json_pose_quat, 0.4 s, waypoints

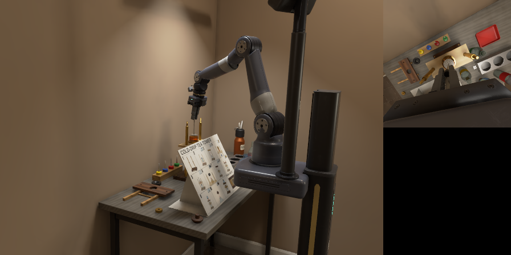R 523 -169 338, 20 -3 -98, -18 -98 0, 12. Base. Camera -305 1444 614, 46 -87 -18, -88 -47 3
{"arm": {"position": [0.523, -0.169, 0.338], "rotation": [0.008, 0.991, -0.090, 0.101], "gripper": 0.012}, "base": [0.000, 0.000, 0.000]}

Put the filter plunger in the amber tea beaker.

{"arm": {"position": [0.523, -0.168, 0.310], "gripper": 0.000}}
